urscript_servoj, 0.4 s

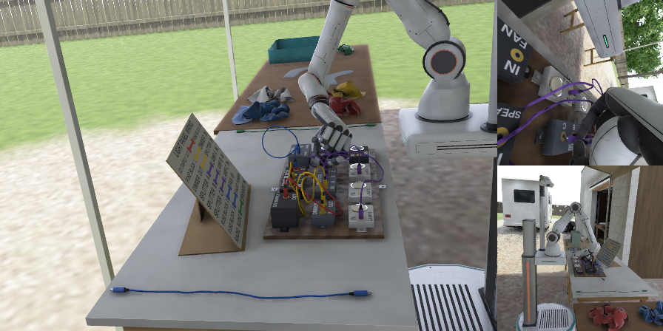R joints 12 29 127 28 76 131, 430 107 66, 34 49 -80, -82 58 0, 0, tips 24 51 155, 26 77 157, 9 64 89, -15 61 79, -31 60 72. Torso joints 586. Base. Camera 337 1661 687, 20 -91 -36, -98 -17 -11
servoj([0.2018, 0.5040, 2.2184, 0.4882, 1.3196, 2.2901])
rq_move(255)
set_thumb([0.024, 0.051, 0.155])
set_index([0.026, 0.077, 0.157])
set_middle([0.009, 0.064, 0.089])
set_ring([-0.015, 0.061, 0.079])
set_little([-0.031, 0.060, 0.072])
set_torso([0.586])
set_base([0.000, 0.000, 0.0000])

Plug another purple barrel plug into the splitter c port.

servoj([0.2210, 0.5289, 2.2378, 0.5389, 1.3153, 2.1858])
set_thumb([0.025, 0.057, 0.153])
set_index([0.027, 0.071, 0.155])
set_middle([0.009, 0.063, 0.089])
set_base([0.000, 0.000, -0.0001])
